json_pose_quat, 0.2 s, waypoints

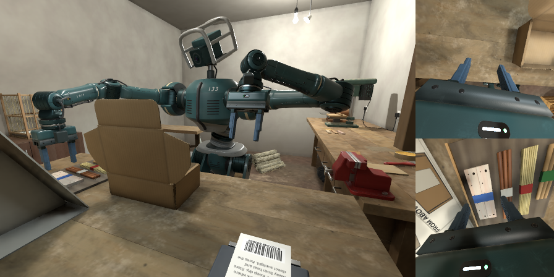R 602 -283 73, -1 -1 -100, -100 -2 1, 69. L 396 298 184, 31 0 -95, -1 -100 -1, 59. Base. Camera 906 464 298, -85 -47 -23, -48 88 -1
{"right": {"position": [0.602, -0.283, 0.073], "rotation": [0.007, 0.714, -0.700, -0.001], "gripper": 0.069}, "left": {"position": [0.396, 0.298, 0.184], "rotation": [0.002, -0.988, 0.007, -0.157], "gripper": 0.059}, "base": [0.000, 0.000, 0.000]}

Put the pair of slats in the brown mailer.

{"right": {"position": [0.606, -0.281, 0.038]}, "left": {"position": [0.396, 0.298, 0.185], "rotation": [0.001, -0.988, 0.007, -0.157]}}
